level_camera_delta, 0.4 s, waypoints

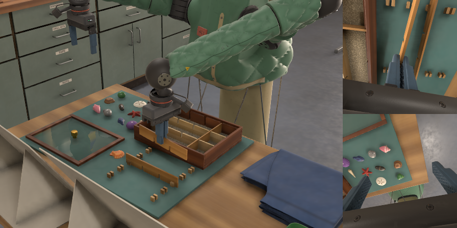R -312 573 1570, 0 100 0, -69 0 72, 110. L -28 717 1170, -1 100 0, -71 -1 -70, 3. Base. Camera 822, 0 48 88, 100 0 0

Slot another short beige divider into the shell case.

R500500499 L527492549499555500497 B500500500
